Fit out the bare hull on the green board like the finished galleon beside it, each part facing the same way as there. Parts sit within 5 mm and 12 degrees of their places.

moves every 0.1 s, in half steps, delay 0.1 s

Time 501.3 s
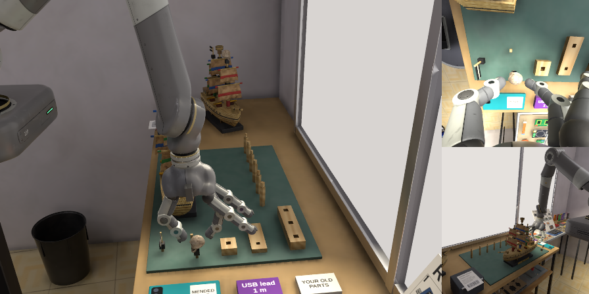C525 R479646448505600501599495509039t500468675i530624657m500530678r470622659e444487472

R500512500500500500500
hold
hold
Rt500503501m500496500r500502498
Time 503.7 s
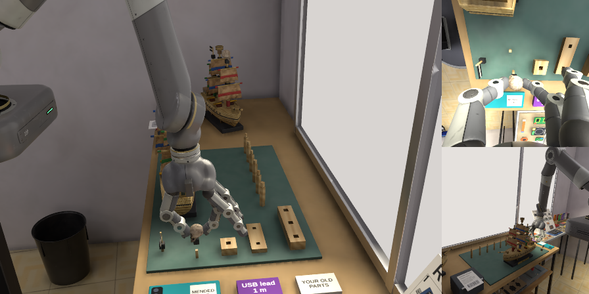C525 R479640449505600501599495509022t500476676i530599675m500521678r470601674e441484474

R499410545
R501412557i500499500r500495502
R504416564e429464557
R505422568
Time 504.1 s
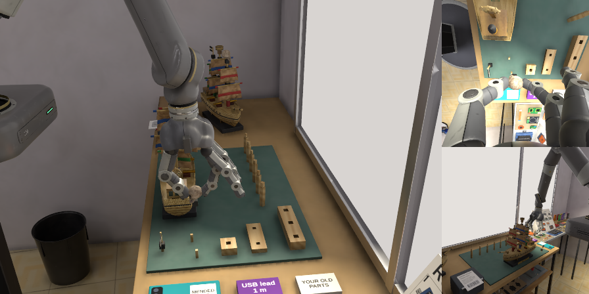C525 R479618461506600501599494509022t500476676i530597676m500521678r470596676e422470487

R507424574i500498501r500499500
R508426576
R506430578
R504432579
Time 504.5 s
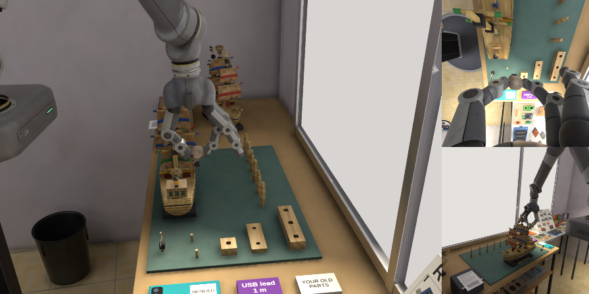C525 R480602478506600501599494509022t500476676i530595676m500521678r470595676e407464493

R503434582
R500438585
R496440586499500503500e458492515
R491442588e460494514
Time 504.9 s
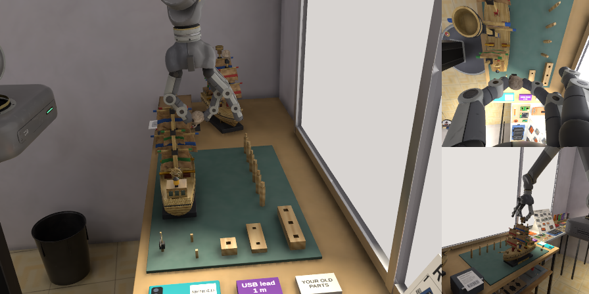C525 R480588496505600500599495509022t500476676i530595676m500521678r470595676e396461495

R484446588e463492509
R476452587e463490504
R467458588e465492502
R456472585e464494500
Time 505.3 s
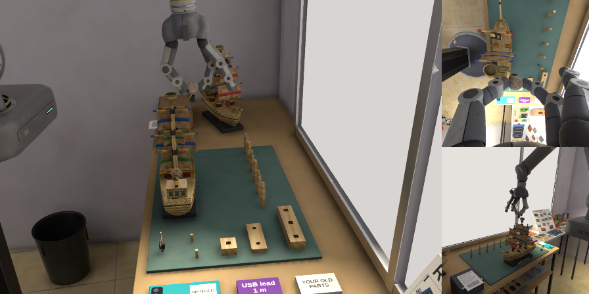C525 R476578513505600500600495509022t500476676i530595676m500521678r470595676e390459496

R449488577e468494501
R448508558e476498504
R456526539
R472536523
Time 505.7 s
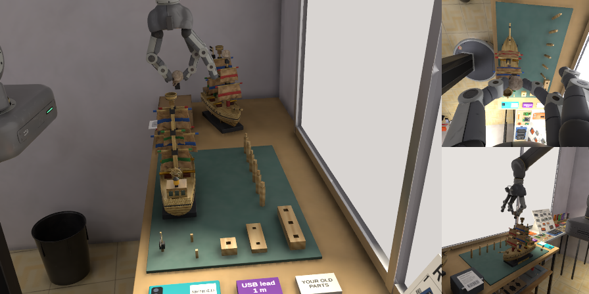C525 R465577528505600500599495509022t500476676i530595676m500521678r470595676e383458497

R486534509
R496520501
hold
hold
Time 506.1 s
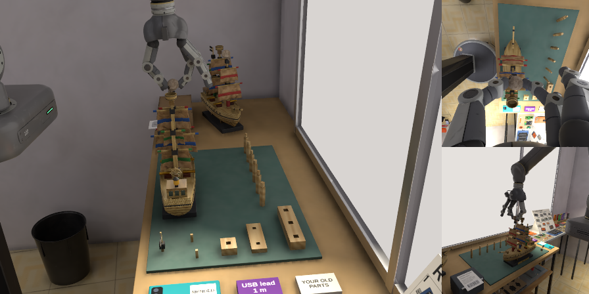C525 R462583530504600500599496509022t500476676i530595676m500521678r470595676e382459499

R498500501
hold
hold
hold
R499500504
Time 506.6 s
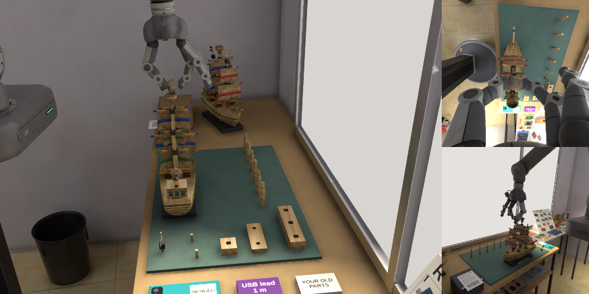C525 R462583530504600500600496509022t500476676i530595676m500521678r470595676e382459499

R497502510
R495504510
R496506508
R499508504
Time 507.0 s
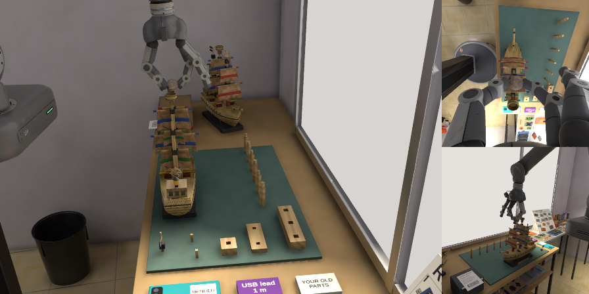C525 R461583532504600500600496509022t500476676i530595676m500521678r470595676e382460500

R501510502
R500510500
R500508500
hold
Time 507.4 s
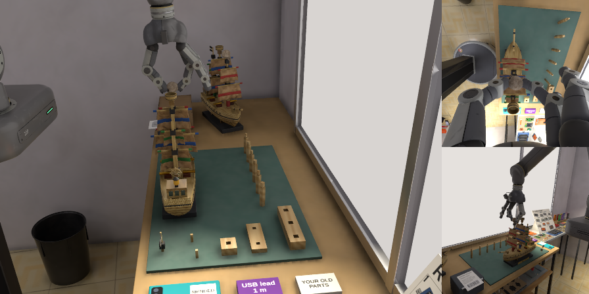C525 R461585533504600500600496509022t500476676i530595676m500521678r470595676e383460502

hold
hold
R499504498
R499508498
R499508498
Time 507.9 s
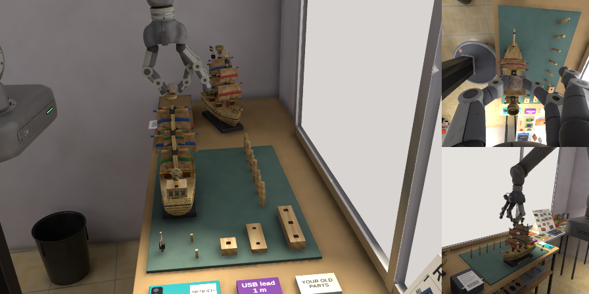C525 R461586533504600500600496509022t500476676i530595676m500521678r470595676e383461502

R501506497
R502504493
R500502489
hold
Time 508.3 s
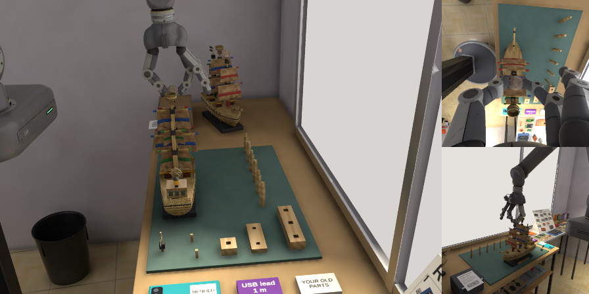C525 R461588532504600500599496509022t500476676i530595676m500521678r470595676e383461503

R501500496
hold
R500500500
R499500504
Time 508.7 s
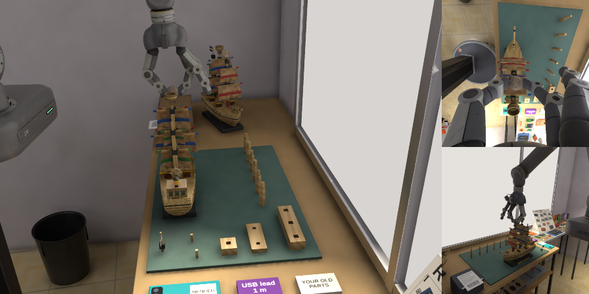C525 R461588531504600500600496509022t500476676i530595676m500521678r470595676e384461502

R499500509
hold
hold
R500500500
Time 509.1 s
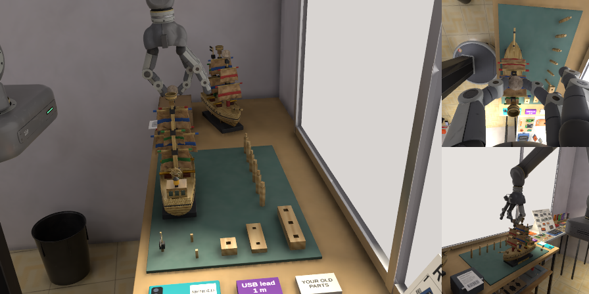C525 R461588532504600500600496509022t500476676i530595676m500521678r470595676e383461502

hold
hold
Rt500512496m500483494
Rt500505499m500493498
Rt500499500m500501500
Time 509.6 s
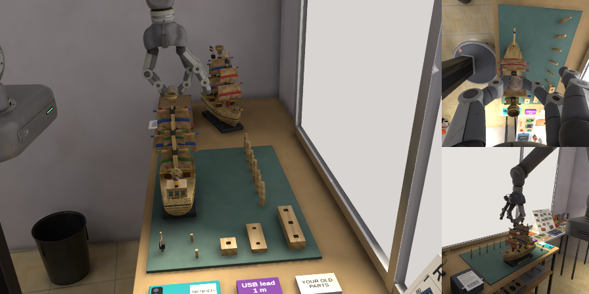C525 R461588532504600500600496509022t500476676i530595676m500521678r470595676e383461502

Rt500498500m500502500
Rt500497500m500502500
Rt500496500m500503500
Rt500494500i500512493m500506500r500512494
Ri500517491m500505500r500517491
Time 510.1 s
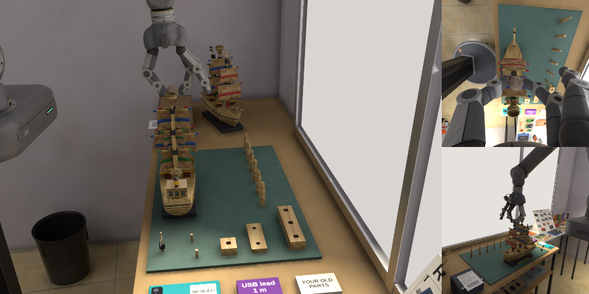C525 R461588532504600500600496509031t500471676i530597676m500526678r470597675e383461503

Rt500497500i500519489r500521487
Ri500516489r500518488
Ri500512490r500512491
Rr500508494
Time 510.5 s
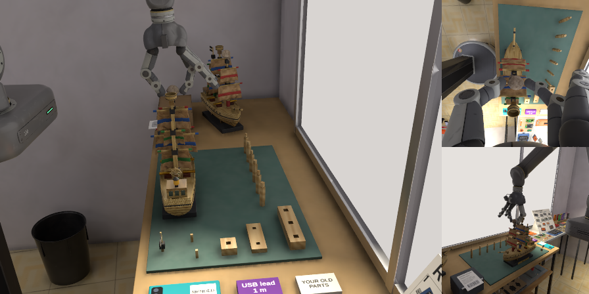C525 R461588532504600500600496509037t500469676i530616664m500529678r470619662e383461503

Ri500508493
Ri500505496r500503498
Ri500505496
R500498500
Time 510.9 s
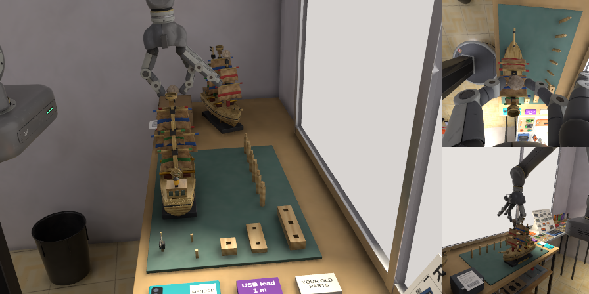C525 R461588532504600500600496509037t500469676i530623659m500529678r470624658e383461503

R500486500
R500468500r500502498
R501450496500510500500i500502498
R499438492500524500500t500503500i500502498m500497500r500502498
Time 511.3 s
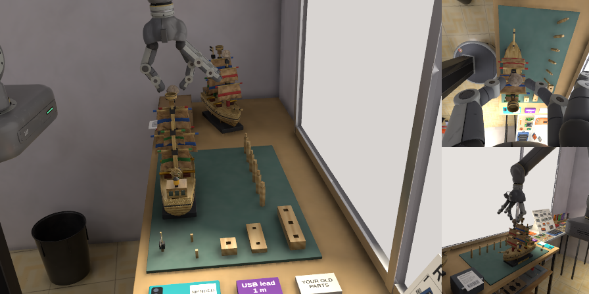C525 R461583532505600500600495508037t500469676i530623659m500529678r470623659e383460500

R498442482500540500500t500502499m500497499e478486474
R497454467500556500500t500506499i500499500m500491498r500499500e477488476
R496470453500566500500t500501500i500502498m500499500r500502498
R497484444498570501500t500505499i500501499m500493498r500502498
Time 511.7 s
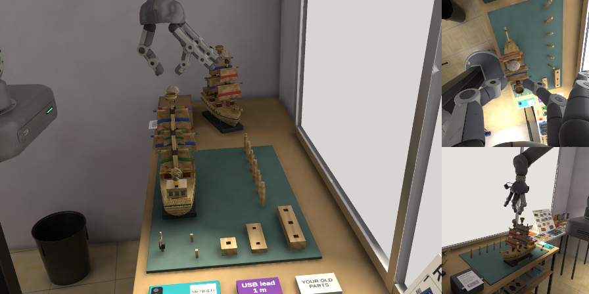C525 R461571525505600499594495467028t500472675i530620661m500523677r470620662e377456492

R497498437498570501500t500500501i500505495m500501501r500505495
R496508436498570501500t500502500i500504496m500497500r500504496
R496514434498570501500t500500501i500505496m500502502r500505496e491500503
R497520431499570498500i500503497m500501501r500503497e493504515
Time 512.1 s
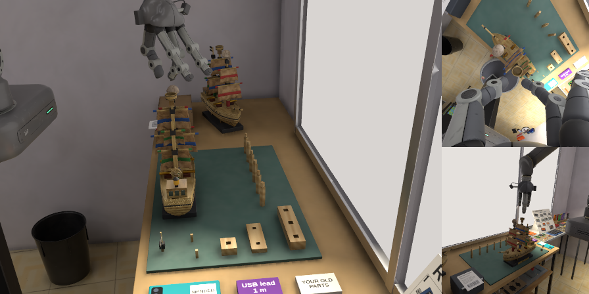C525 R460571513503600496568495427026t500473676i530620661m500522677r470620661e376455489

R497528431499570498500e496508525
R496534429498570501500i500505496m500501500r500505496
R498540427498570501500i500503497r500503497
R498544427497570499500
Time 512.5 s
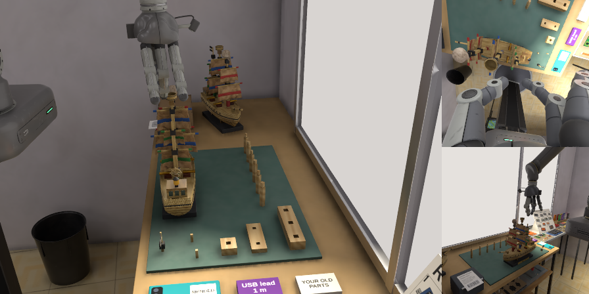C525 R459578497501600495521495402027t500473676i530620661m500524678r470620661e375456494

R496550427497570499500i500505496r500505496
R496556427498570501500i500503497r500503497
R496562429498570501500
R497566431497570499500i500505496r500505496
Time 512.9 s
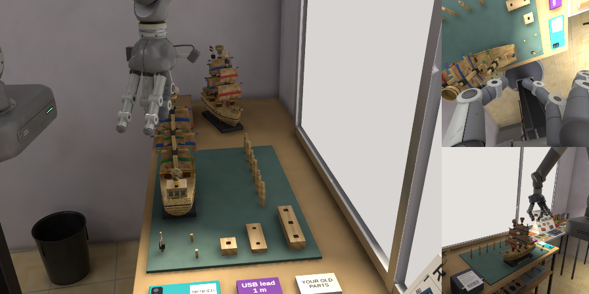C525 R459590481497600494467494406027t500473676i530620661m500524678r470620661e382462505

R498574433499568498500i500505496r500505496
R498580435500566500500
R497584437498564501500i500504496r500504496
R496588446497562499500i500502498r500502498
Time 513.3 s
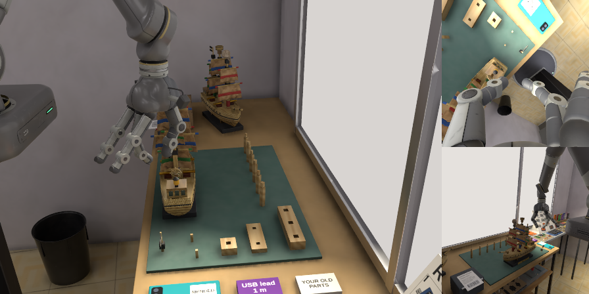C525 R458609465493600496420492440027t500473676i530623658m500524678r470623658e405476516

R497592455499556498500
R499596460499552498500
R500594470500544500500
R498590482500536500500
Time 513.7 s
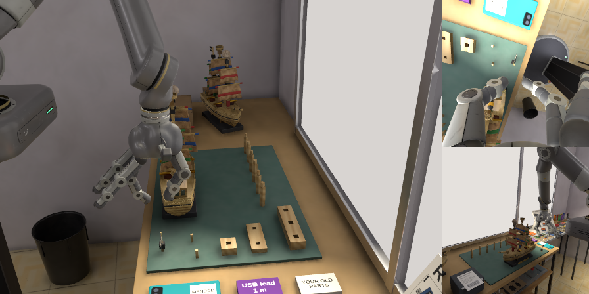C525 R458628457492600498404492473027t500473676i530625657m500524678r470625657e421488517

R499572490499526498500
R501548496499516498500
R500524500499508498500
hold
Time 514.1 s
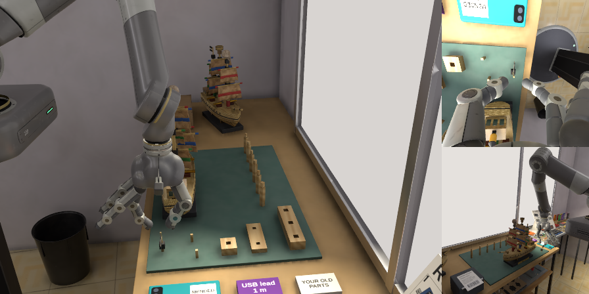C525 R458642455492600499401492490027t500473676i530625657m500524678r470625657e434501517

R498500501500500500500
hold
hold
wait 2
R502518499
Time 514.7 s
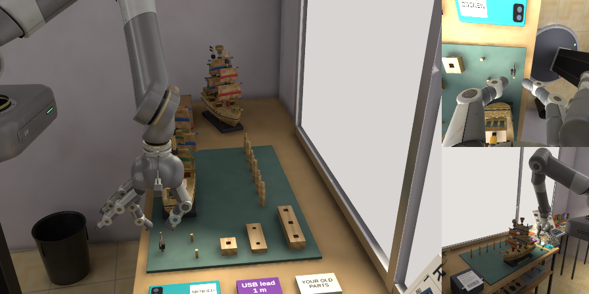C525 R458642455493600499401493491027t500473676i530625657m500524678r470625657e434502517

R504536499
R504548499
R502552499
R500542500
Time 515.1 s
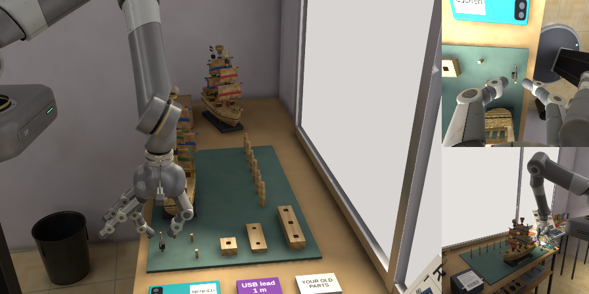C525 R458651455492600499401492491027t500473676i530625657m500524678r470625657e439510517

R500528500e511528502
R500514500
R500504500
hold
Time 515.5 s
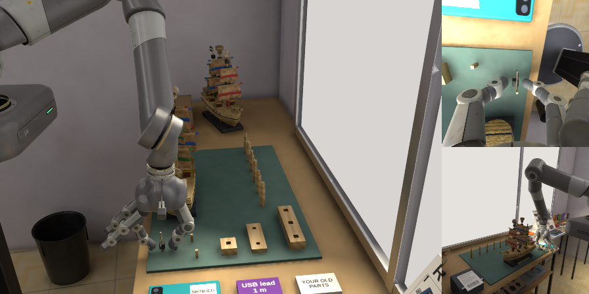C525 R458656455492600499401492491027t500473676i530625657m500524678r470625657e441514517

Rt500505500m500495500
hold
Rt500506500m500495500
Rt500506500m500495500
Rt500505500m500495500
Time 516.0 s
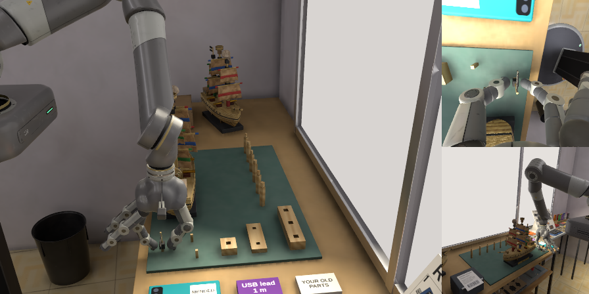C525 R458656455493600499401493491019t500478676i530625657m500520678r470625657e441514517

Rt500506500m500495500
Rt500506500m500494500
Rt500501499m500498499
Rt500506497i500497503m500488495r500497503
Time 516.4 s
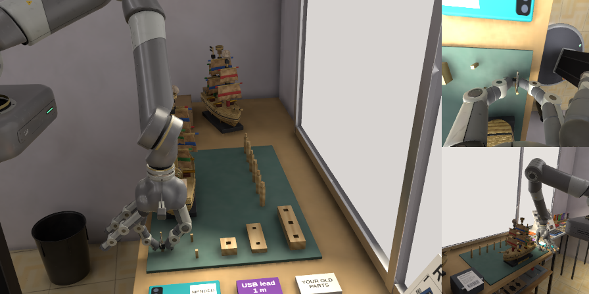C525 R458656455493600499401493491009t500483677i530625657m500516679r470625657e441514517

Rt500512494i500493506m500479490r500493506
Rt500517492m500474487
Ri500492506r500492506
Ri500492506r500492506
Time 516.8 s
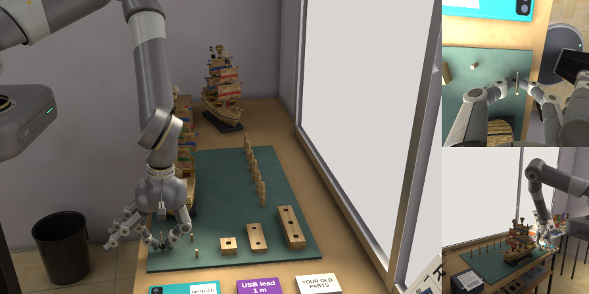C525 R458656455493600499401492491007t500484675i530619662m500514678r470618662e441514517

Ri500492506r500492506
Ri500492505r500492505
R500498500i500492505r500492505
R500484500i500492505r500492505
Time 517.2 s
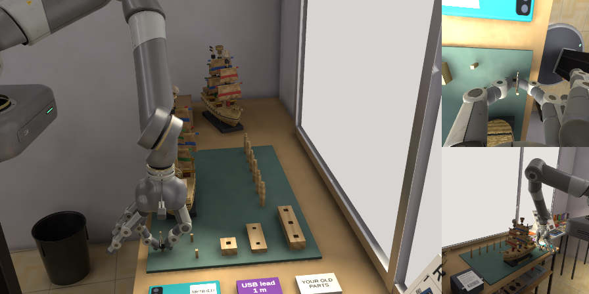C525 R458656455493600499401492491007t500484675i530610668m500514678r470610668e441514517

R500466500i500492505m500474488r500492505
R501440504
R501418508
R503404520
